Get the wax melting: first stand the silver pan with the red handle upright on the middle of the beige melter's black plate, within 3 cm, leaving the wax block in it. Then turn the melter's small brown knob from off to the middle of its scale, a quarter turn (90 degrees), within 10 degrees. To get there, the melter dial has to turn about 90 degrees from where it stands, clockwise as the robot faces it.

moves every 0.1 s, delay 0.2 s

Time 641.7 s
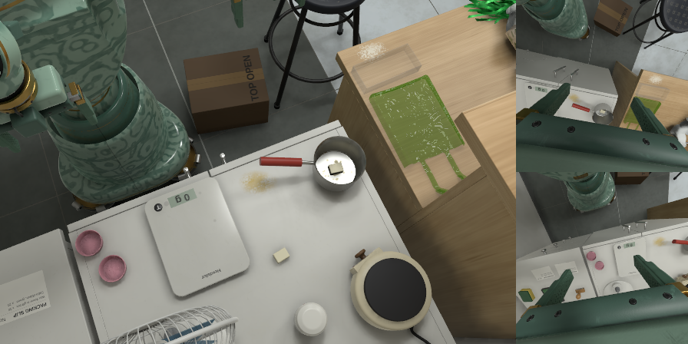C570 R422664326500600499592500539110e352622313 L506677391500600501592499538110e484618460

hold
L500500498499498500500
L501501495498496501494e505504499
L501502491497492502500e511508498
R500499501 L502502486496488502495e514511497
L503503483494486502500e513509496
L504504481493484502496e509504494
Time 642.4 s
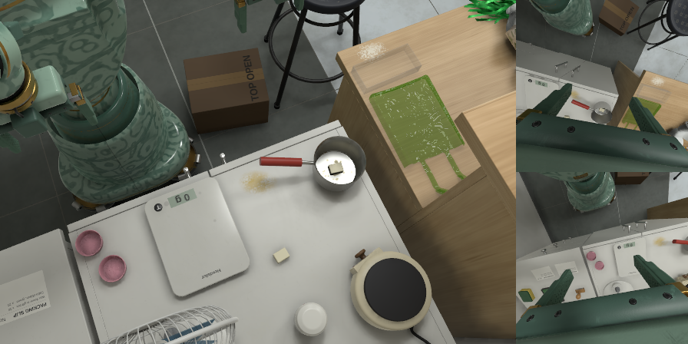C570 R422664326500600499592500539110e352622313 L506677387498600497587503548099e488621459

L504504479493483503500e507501493
R499500500 L504504479493483503495
L504504479493483503500
L504503479493483502495
L504503479493483502500e507502494
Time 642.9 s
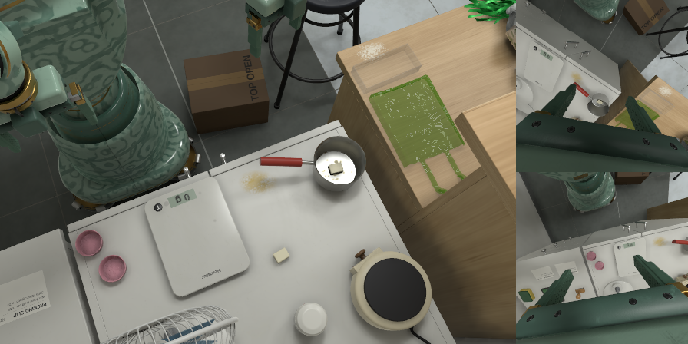C570 R422664326500600499592500539110e352622313 L508680376496599484569514571090e491621455

L504503479492482502495e510508496
L505504479492482503500e510508496
L505504479493483503495e506503494
L505503479493483502500e503498492
L504503479493483502496
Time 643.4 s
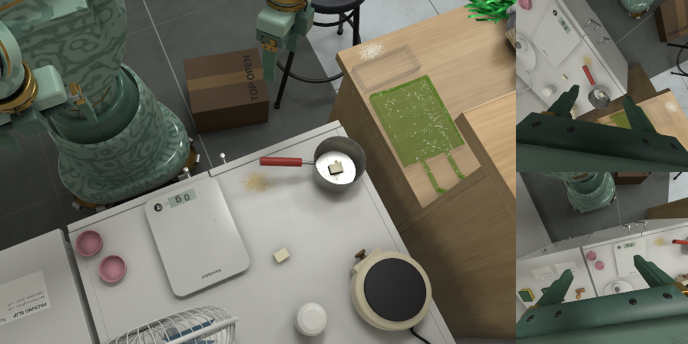C570 R422664326500600499592500539110e352622313 L511682365499596471542527587075e496623451

L504502480492483502500
L505503480492483503495
L505503480493483503500
L506503479493483502496e500493487
L505503480493484502500e501495488
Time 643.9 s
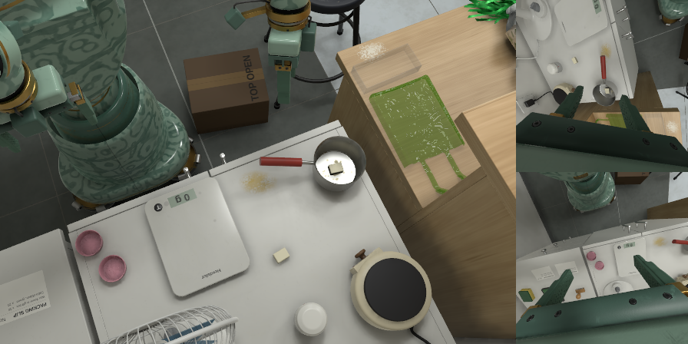C570 R422664326500600499592500539110e352622313 L513684354505592460511539591066e496620445

L504503483493485502500e501496489
L504502486495487501500e501496491
L503500490496491501500e499496492
L501500494497495501500e498496495
L500500498499498500497e499498498
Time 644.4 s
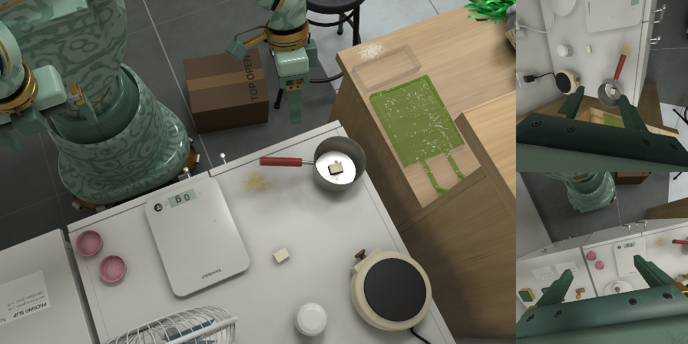C570 R422664326500600499592500539110e352622313 L516686345513588454488548587062e496617439

L500499500500499500497
hold
hold
hold
hold
hold
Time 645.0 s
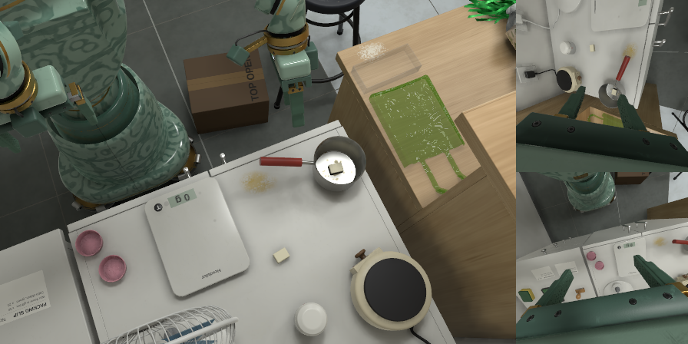C570 R422664326500600499592500539110e352622313 L516686344513587453485549586059e496617438

hold
L499499501
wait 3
L500500501
R500504500e500503499 L500504500e500504499
R500511499e501509497 L500511499e500510498
R500519498e501516494 L500519499e500517498
R500524499501500500500e501521492 L501525499e500520497
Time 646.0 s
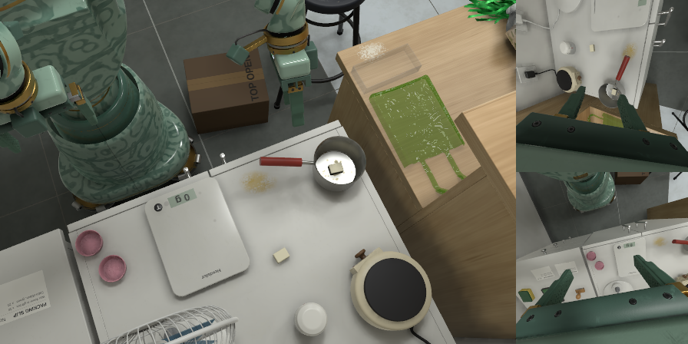C570 R422665326500600499592500539110e352624313 L516687345513587453485549586059e496619438

R500528500e502524490 L501528499e501521496
R500525500e502522491 L500525500e500520497
R500521500e502520492 L499521501501500500500e499520498
R500519501e503521492 L499519501e499521499
R500520500e503521492 L499520500e499521499
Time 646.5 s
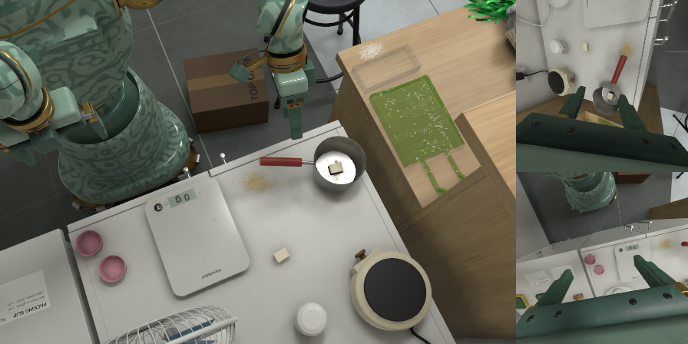C570 R423678325500600500592500539110e353635308 L516700344513587453485548586059e496629437

R499520500e503521492 L500520500e498520499
R499520501e503521491 L500521501e498520499
R499519501e503520492 L499520501e498520500
R500519501e503520492 L500519501e497520500
R499519501e503520492 L500519501e496521500
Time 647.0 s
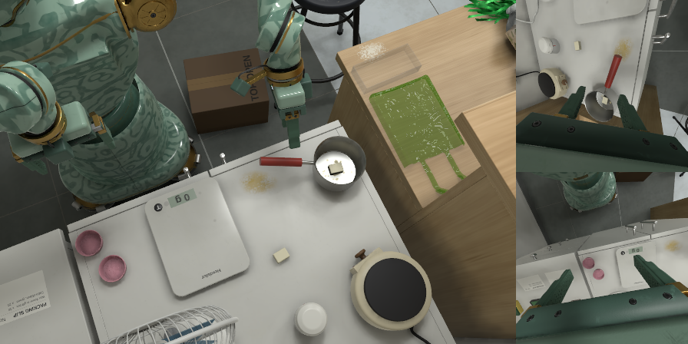C570 R423689325500600500592500539110e354646303 L516712344513588454485548587059e495640437

R499519501e504521492 L499518501499500500500e495522501
R499515502e503518494 L499514501e494521503
R499508503499500500500e502511497 L499507502e495513503
R499501503
hold
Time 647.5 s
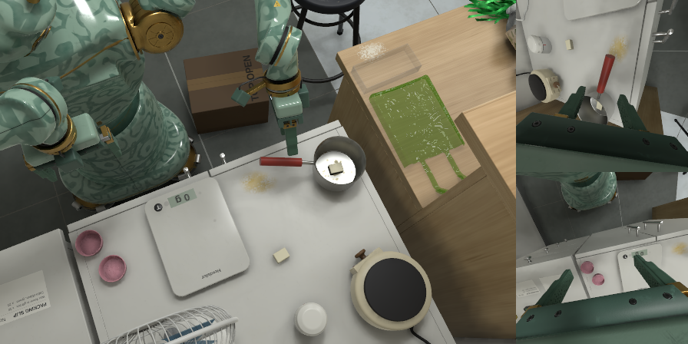C570 R422699326500600500592500539110e355656300 L516721344513587453485549586059e493651438

hold
hold
hold
L501506497500500500497e507505498
L502514493500500500492e514510494
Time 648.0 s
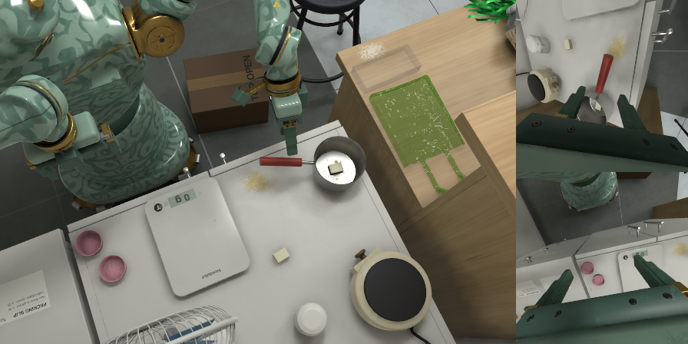C570 R422699326500600499592500539110e355655300 L516721344513587453485549586059e493650438

L504523488e518509486
L505526485500501499493
L504525485
L503523487499500500496
L503517491
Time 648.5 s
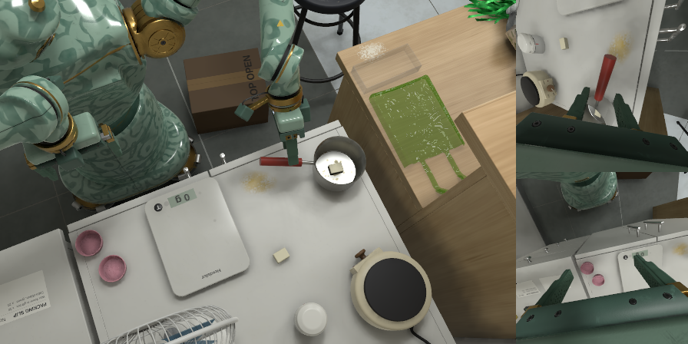C570 R422699326500600499592500539110e355656300 L518731339513587453487548587044e501654429

L502511495
L500505498
hold
hold
L500499500500500500460
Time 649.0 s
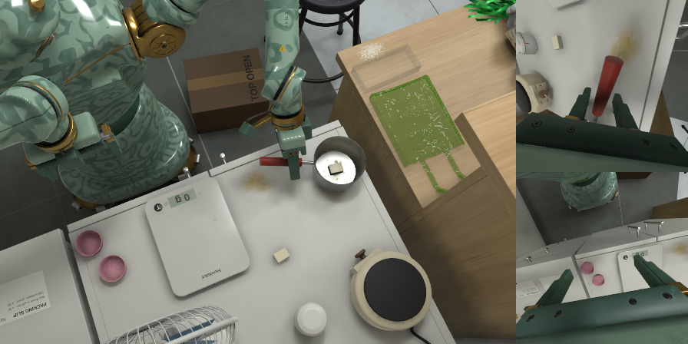C570 R422699326500600499592500539110e355656300 L519737335513587452486549586040e503654425

hold
hold
hold
L500499501
L500493501
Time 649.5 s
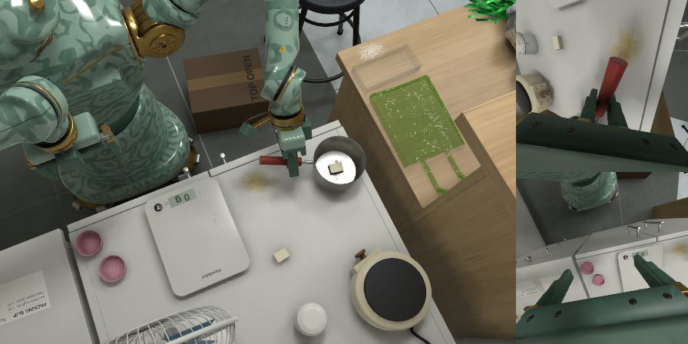C570 R422699326500600499592500539110e355656300 L519737335513587452486549586019e503654424

L499486501
L499476500
L500469499
L501466495
L502466490
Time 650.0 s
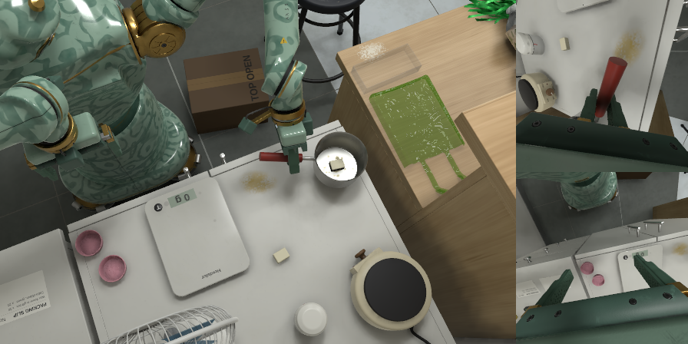C570 R422699326500600499592500539110e355656300 L519729335513587453486549586019e501654428

L504469485e505502494
L506472482e508504490
L506478483
L503484487
L501491493
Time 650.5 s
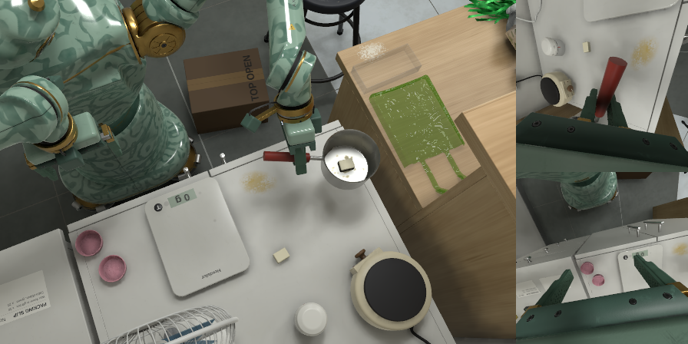C570 R422699326500600499592500539110e355656300 L521714328513587453486548586019e502653424

hold
hold
L500499501
L500499500
L503499493500501499500
L505499484500502499500e510506485
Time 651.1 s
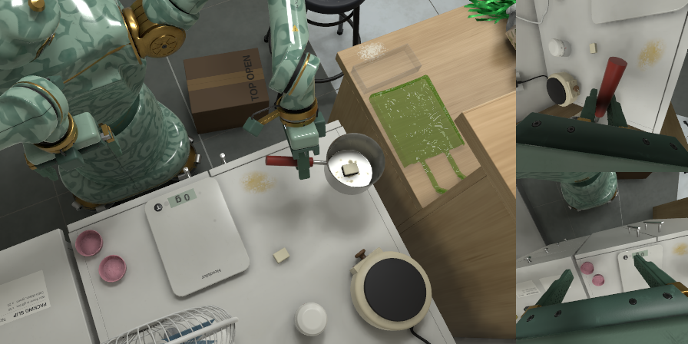C570 R422699326500600499592500539110e355656300 L522712326513587453486549586019e502652422

L509499473500504499500e516511475
L513499464499505500500
L515499456499505500500e513510457
L516498452499505499500e512513453
L517498450499506499500e512519451
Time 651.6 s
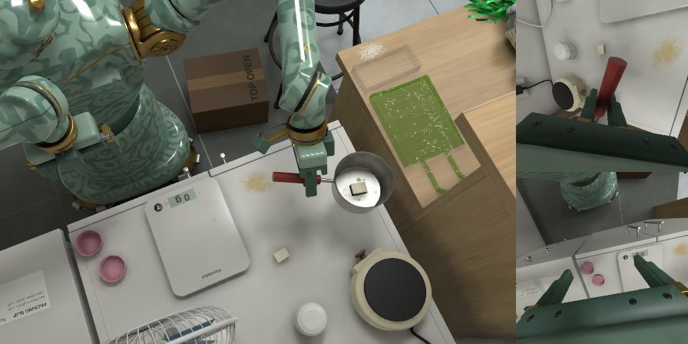C570 R422699326500600499592500539110e355656300 L527712313510587452491548587019e509657407

L517498450499506499500e510524450
L517500452499505499500e506527449
L516502455499505499500e501527449
L514504460499504499500e497527455
R499499501 L511505468498502499500e496524462
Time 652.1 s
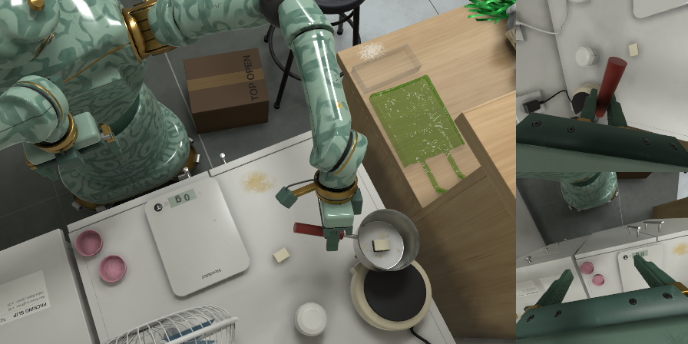C570 R422699326500600499592500539110e355656300 L536712287505588452500548588019e512669380

L507506478499501499500e495519474
L505506487
L502502494
hold
hold
